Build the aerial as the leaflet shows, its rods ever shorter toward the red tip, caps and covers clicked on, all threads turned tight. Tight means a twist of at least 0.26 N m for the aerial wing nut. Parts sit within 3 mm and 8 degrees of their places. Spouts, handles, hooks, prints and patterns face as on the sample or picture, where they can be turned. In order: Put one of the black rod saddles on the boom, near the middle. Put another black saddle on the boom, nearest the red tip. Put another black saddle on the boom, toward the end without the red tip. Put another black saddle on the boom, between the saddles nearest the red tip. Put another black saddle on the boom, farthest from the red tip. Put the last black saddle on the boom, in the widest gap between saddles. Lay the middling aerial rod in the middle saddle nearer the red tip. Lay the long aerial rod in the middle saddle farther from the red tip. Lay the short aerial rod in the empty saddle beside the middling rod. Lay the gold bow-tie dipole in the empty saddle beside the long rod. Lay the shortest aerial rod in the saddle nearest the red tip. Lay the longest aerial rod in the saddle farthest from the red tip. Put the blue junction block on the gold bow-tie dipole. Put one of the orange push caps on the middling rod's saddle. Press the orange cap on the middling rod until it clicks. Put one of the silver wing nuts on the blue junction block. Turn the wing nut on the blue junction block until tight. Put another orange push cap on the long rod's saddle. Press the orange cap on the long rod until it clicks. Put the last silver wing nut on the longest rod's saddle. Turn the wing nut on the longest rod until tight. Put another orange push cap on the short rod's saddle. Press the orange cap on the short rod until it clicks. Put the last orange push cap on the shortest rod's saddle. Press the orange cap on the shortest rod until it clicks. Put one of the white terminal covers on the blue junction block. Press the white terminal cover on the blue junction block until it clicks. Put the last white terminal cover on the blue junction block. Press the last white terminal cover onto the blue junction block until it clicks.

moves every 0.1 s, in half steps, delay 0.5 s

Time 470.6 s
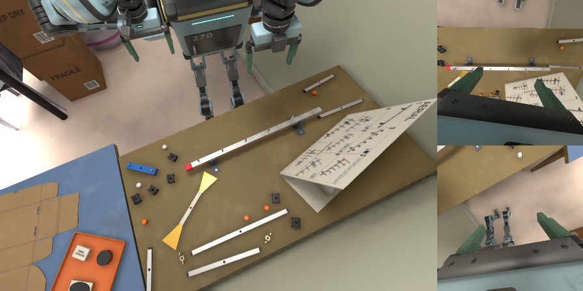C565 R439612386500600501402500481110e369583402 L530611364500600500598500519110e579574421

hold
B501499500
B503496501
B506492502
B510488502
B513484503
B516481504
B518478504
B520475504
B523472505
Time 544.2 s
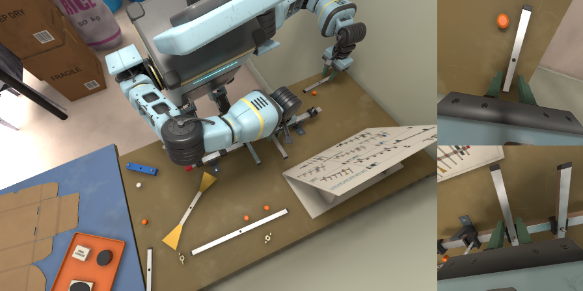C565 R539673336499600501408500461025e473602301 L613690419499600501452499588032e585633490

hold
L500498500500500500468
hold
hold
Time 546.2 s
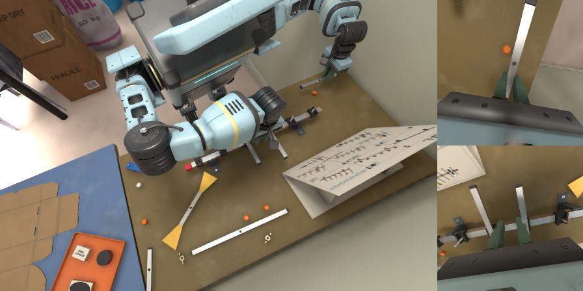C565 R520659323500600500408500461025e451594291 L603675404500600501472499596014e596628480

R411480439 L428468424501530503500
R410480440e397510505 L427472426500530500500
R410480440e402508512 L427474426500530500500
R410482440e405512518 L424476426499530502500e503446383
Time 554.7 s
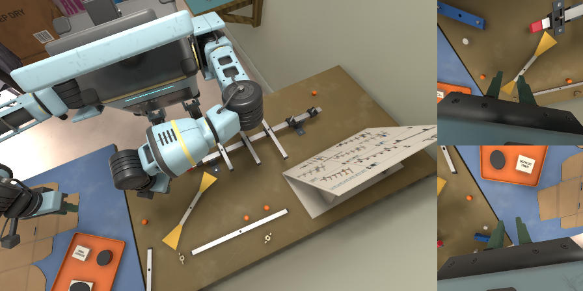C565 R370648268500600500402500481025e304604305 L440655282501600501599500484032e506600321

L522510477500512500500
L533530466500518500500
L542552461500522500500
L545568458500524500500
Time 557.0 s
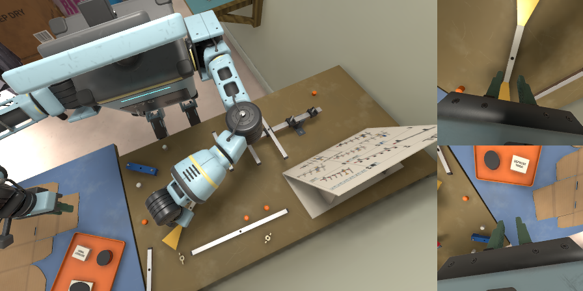C565 R369648268500600500402500481025e303604305 L455681266500600501587500451032e510617319

L500534500
L500524500
L500512500
hold
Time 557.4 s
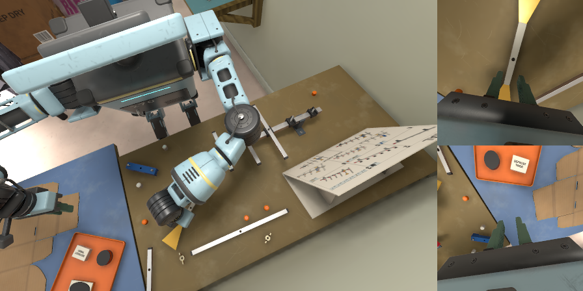C565 R369648268500600500402500481025e303604305 L454687266500600500587500450032e509620319

L500500500
hold
L500500500500500500468
hold
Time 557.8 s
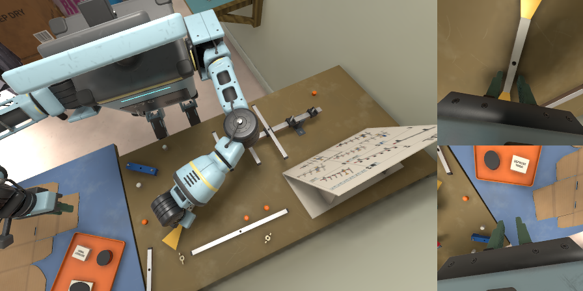C565 R369648268500600500402500481025e303604305 L454693266500600500586500450032e508624319

hold
hold
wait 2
R518494488500512500500 L500474500
R538492476500522500507 L504444502e506462500
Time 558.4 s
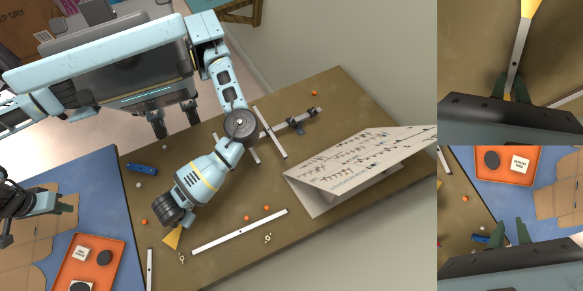C565 R369648268500600500402500481025e303604305 L454693266500600500586500450014e508624319

R552502467500528500500 L520424504
R556516462500532500500 L537418511
R559524461500534500500 L554418516
R559530461500534500500 L568424523
R559530461498534499500e555492466 L577434529
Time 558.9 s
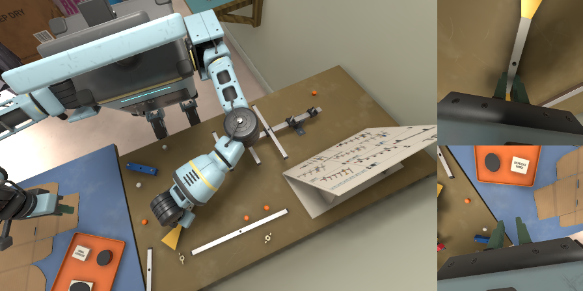C565 R373647265500600500401500489029e307603302 L454687266500600500586500450014e509620319

R556530462498534499500 L580442532
R556530462498534499500 L584448537
R556534462500534500500 L585454541
R556534462500534500500 L585456546
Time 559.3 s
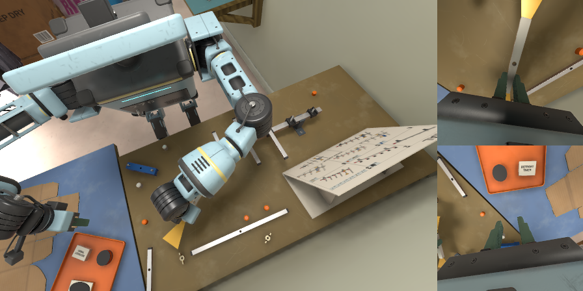C565 R386652257500600501401500514032e319602293 L466670269500600500586500450014e520610324

R556534464500532500500 L586462548e564482565
R556536464498532499500 L587468551e561486568
R556538464498534499500 L586474554503496499500e557492571
R554540464498534499500 L585478556501484498500e552494573
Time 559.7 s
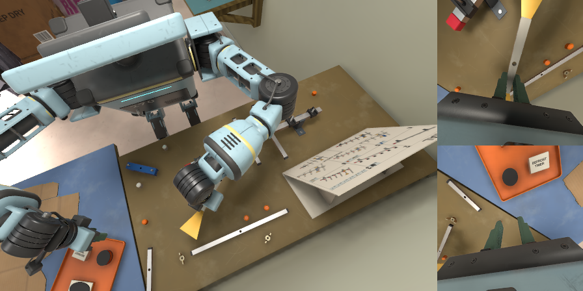C565 R400660247500600501410499543032e332602286 L486657278500600500586500450014e536605335

R553540465498534499500 L586482559500472500500
R550542468500532500500 L583486562500468500500
R547542469500532500500 L582488564502468501500
R533542477498526499500 L581494566502466501500
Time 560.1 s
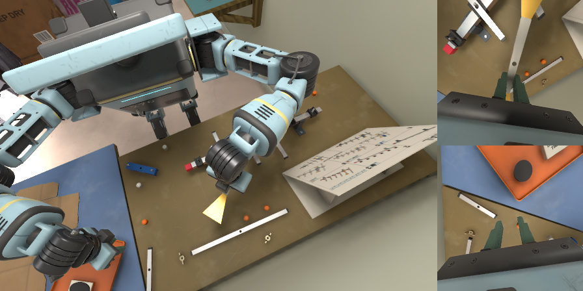C565 R412668239500600501423499564032e346605281 L505650290500600500588500452014e549602350

R521536485498528499500 L580498569500466500500
R509520493498556499500 L577502570501466498500e526514590
R503504499498586499500 L576506572503468499500
R498500499500602500500e501486503 L574512573500468500500
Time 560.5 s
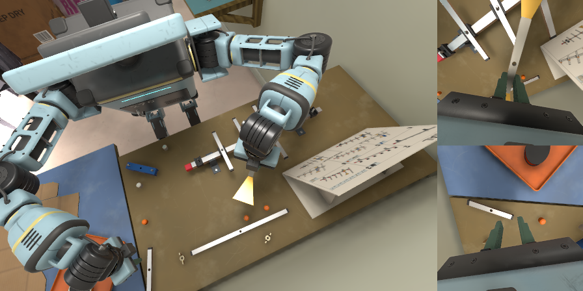C565 R421676233500600502439498580032e361611278 L521647302500600500596500471014e560603368

R500500500500606500500 L571516574500466500500
R501498498498608499500 L570522576500466500500
R500500500500606500500 L566526577500468500500
R500500500500606500500 L559530572503468499500
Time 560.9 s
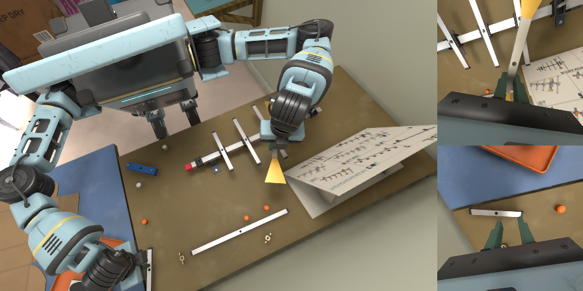C565 R424681231500600501477499597032e365613278 L539648317500600501600500497014e566608388

R500500500500606500500 L550534563503472499500
R500500500500606500500 L537534547500478500500
R500500500500598500500e506484502 L523528533500484500500
R500500500500562500500 L511516515500492500500
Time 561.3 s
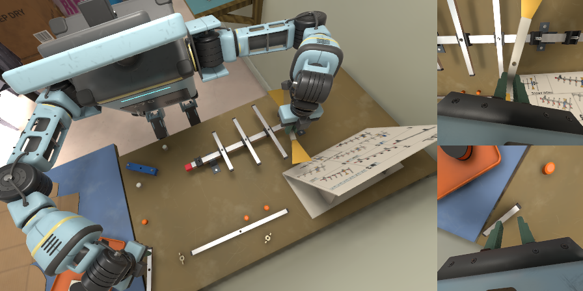C565 R424681231500600501555499584032e366611278 L554652334500600500598500522014e567615408

L503506503
hold
hold
hold
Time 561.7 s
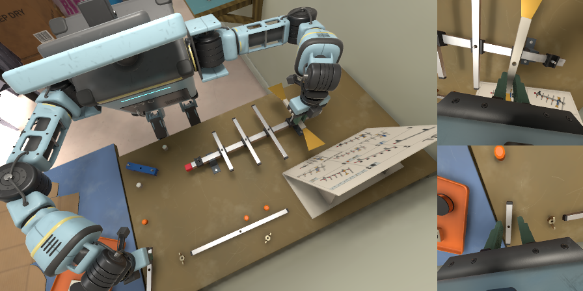C565 R424681231500600502598500522032e367609279 L562659345500600501592500539014e564620420

hold
R498498499
R496498500
hold
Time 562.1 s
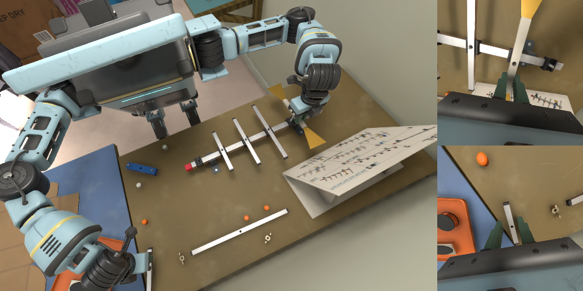C565 R424681231500600502599500512032e367609279 L562660345500600500592500539014e564620421

R500500500
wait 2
L500508500
L502514501
L502516501502500501500
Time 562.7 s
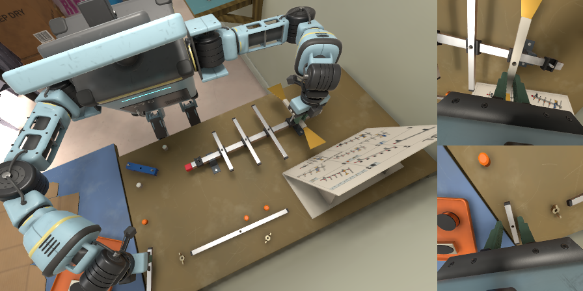C565 R424681231500600502599500512032e366609279 L562660345500600500592500539014e564620421

L500514500
L498512499
L500510500
L500516500
L500522500
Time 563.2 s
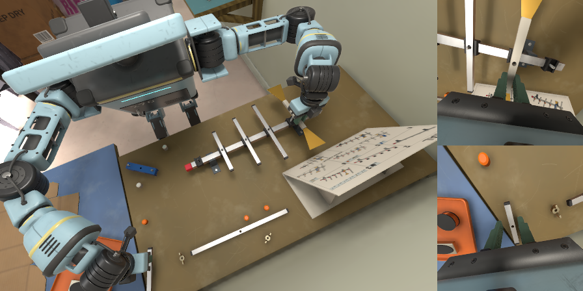C565 R424681231500600502599500512032e366609279 L563663346499600501592500539014e564620421

L500524500
L500522500
L500524500
L500522500
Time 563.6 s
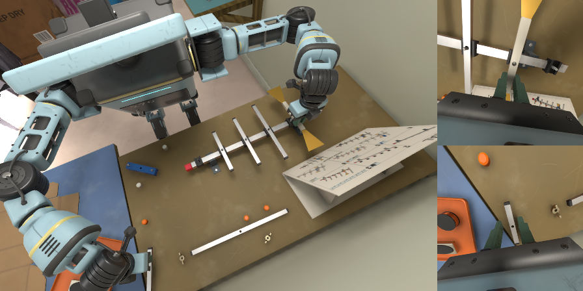C565 R424681231500600502599500512032e366609279 L563665345499600501592500539014e564620421

L500516500
L500510500
L500506500
hold
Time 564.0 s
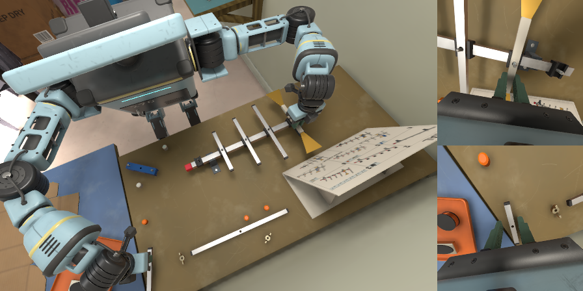C565 R424681231500600502599500512032e366609279 L563671345499600501592500539014e564621422

hold
L500504500500500500511
hold
hold
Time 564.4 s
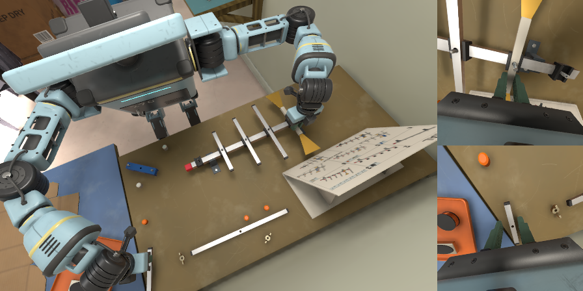C565 R424681231500600502599500512032e366609279 L563673345500600501592500539014e564621422

hold
hold
hold
R501520498
R499538497
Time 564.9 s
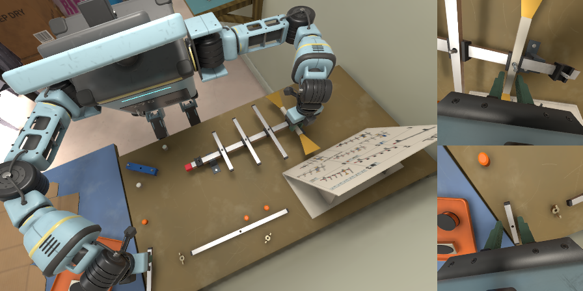C565 R424681231500600502599500512032e366609279 L563674345500600501592500539025e564621422

R499546497
R499542497
R500536500
R500526500
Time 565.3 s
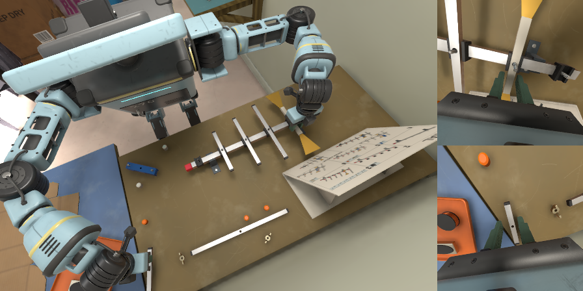C565 R424681231500600501599500512032e367609279 L563674345500600501592500539025e564621422

R500514500
hold
hold
hold
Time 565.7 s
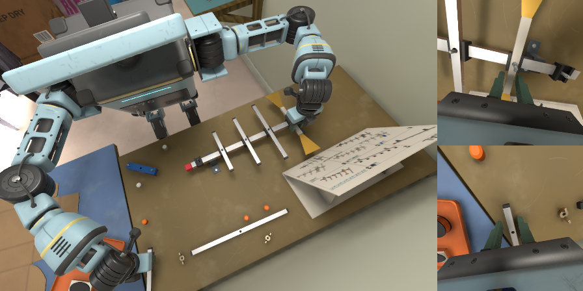C565 R424691231500600502599500512032e368615278 L563673345500600501592500539025e564621422

R500498500498500499468
hold
R500500500500500500500
hold
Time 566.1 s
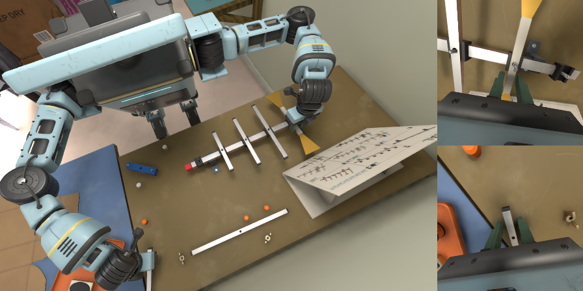C565 R424693231500600502599500512032e368616278 L563673345500600501592500539025e564621422

hold
hold
hold
hold
R500476500 L496478494500494500500
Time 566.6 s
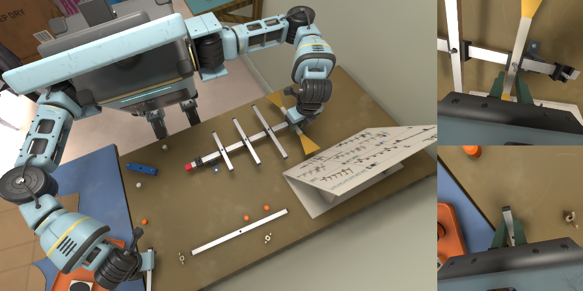C565 R424693231500600501599499512014e368615278 L563673345500600501592500539025e564621422

R502450505 L490458483500490500500
R513440531500496500500 L472464458500480500500
R527446561500494500500 L455480436500470500507
R536456577500492500500 L449492425500466500500
R538462587502492501500 L447498422500466500500
R541468590502492501500e502482505 L447502422500466500500e502472415
R541470590500492500500e510466508 L447504422498466499500e500470416
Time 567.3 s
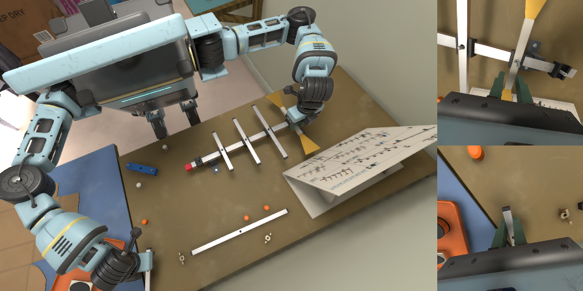C565 R425685234501600501599499513014e366610278 L560667341500600501588500547025e565619417

R540474592500492500500 L447504422498464499500e494480415
R540474592500492500500 L447506424500464500500e488486413
R540476592502492501500 L447506422499466502500e483486415
R541478590503492499500 L447508422498466499500e477490413
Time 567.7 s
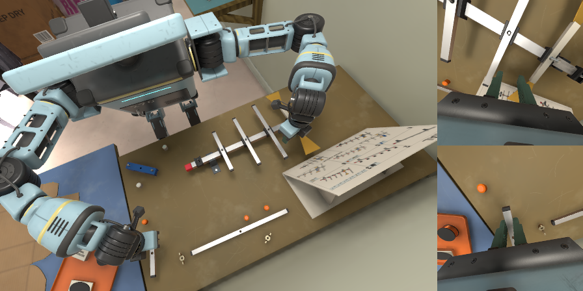C565 R432677250500600501598500518014e364603280 L549667326500600502575499566032e567615398

R542478593501492498500 L447508422498464499500e470488414
R542478593500492500500 L449508425500466500500e467490417
R540480592500492500500 L449508425500466500500
R543480591500492500500 L447510422497466501500
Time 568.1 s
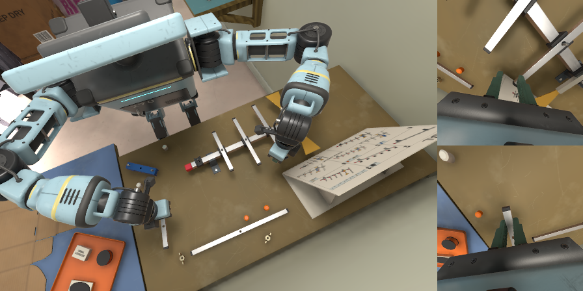C565 R442670272500600500597500525014e369595282 L537668307500600501552499585032e564611379

R542486593502492501500 L447512422498466499500
R542488593502492501500 L447512422498466499500
R538492587501492498500 L447512424498466499500
R535496579501494498500 L449514425498464499500
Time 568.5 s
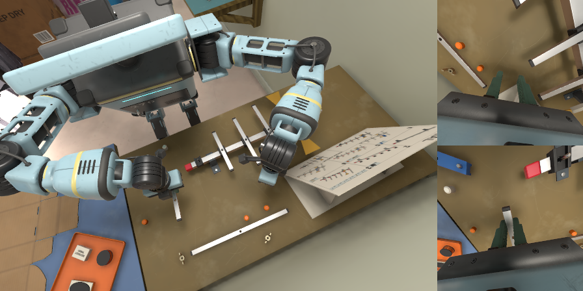C565 R450666290500600500595500530014e377590285 L526669292500600502531498595032e557609360

R525506560500496500500 L449516423500464500500
R517514537500496500500 L449518425500466500500
R508510518 L451522428498468499500
R502504505 L455524434498470499500
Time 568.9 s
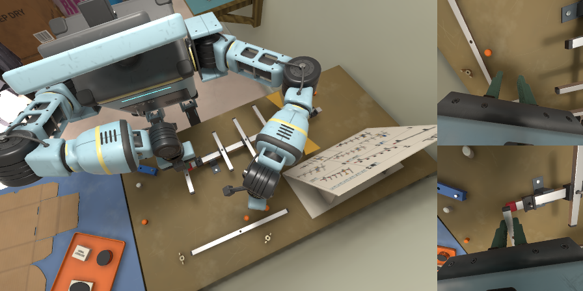C565 R459663310499600500593500536014e390587289 L515672275500600501505499600032e545610343

L467526450498476499500
L479524468498482499500
L493516484
hold
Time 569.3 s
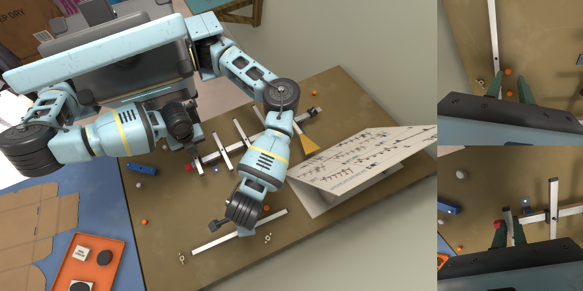C565 R464664322500600500592500539014e397587292 L502676257500600501476499597032e529614328

hold
hold
R500506500e501496503
R500514500
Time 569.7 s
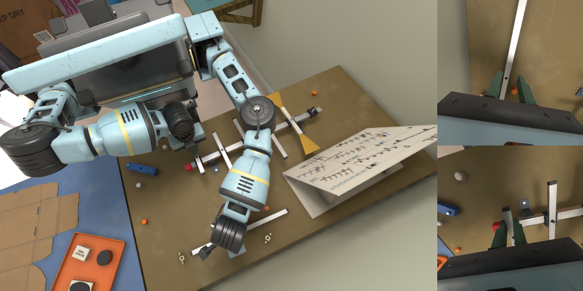C565 R464664321500600500592500539014e397587292 L497681249501600501462499593032e518618322

R500514500
R500512500
R500512500
R500512500
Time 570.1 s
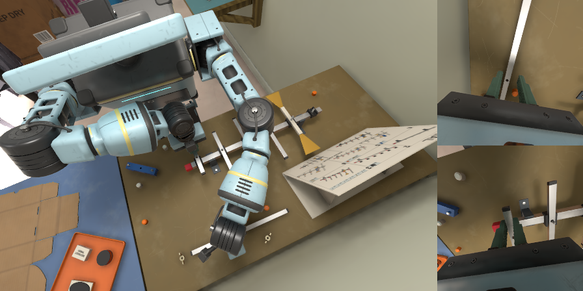C565 R464664321500600500592500539014e397586292 L497681249501600501463500593032e519618322

R500514500
R500516500
R500516500
R500516500
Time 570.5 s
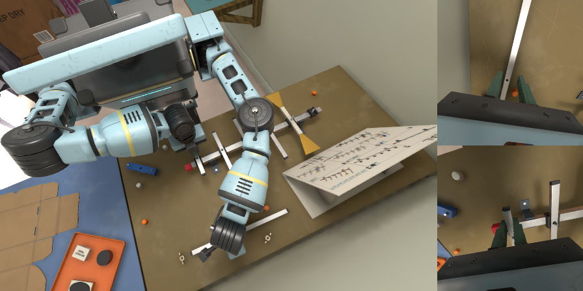C565 R464667321500600500592500539014e397588292 L497681249501600501463500593032e519618322

R500514500
R500510500
hold
hold
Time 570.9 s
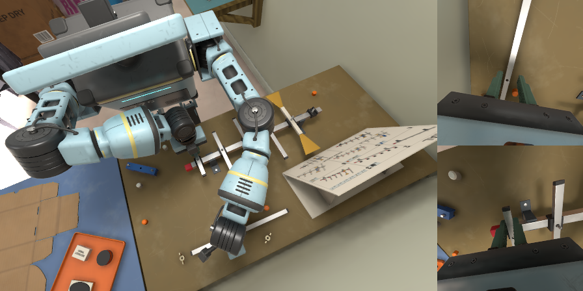C565 R464671321500600501592500539014e398589292 L497681249501600501463500593032e519618322

R500504500500500500511
hold
hold
hold
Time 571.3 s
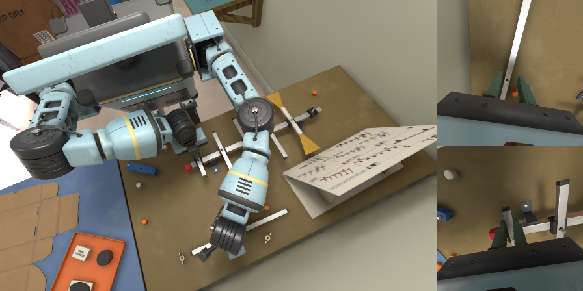C565 R464673321500600500592500539014e399590292 L497681249501600501463500593032e519618322

hold
hold
L501518498
L501536498
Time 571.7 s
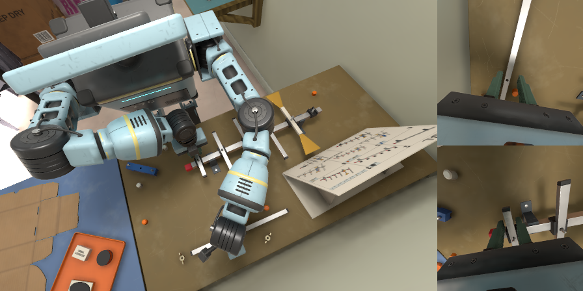C565 R464673322500600500592500539025e399590292 L497681249501600501463500593032e519618322

L500546500
L500540500
L500534500
L500524500
L500514500
hold
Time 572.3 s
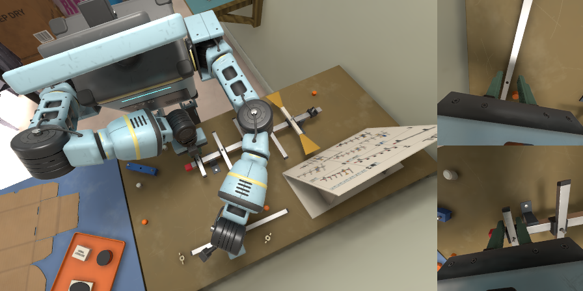C565 R464673321500600500592500539025e399590292 L497686249501600501463500593032e518621322

hold
L500498500500500500468
hold
hold
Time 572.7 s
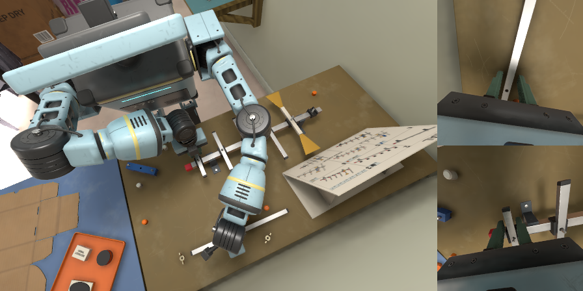C565 R464673321500600500592500539025e399590292 L497693249501600501463500593032e517624322

hold
hold
L500500500
hold
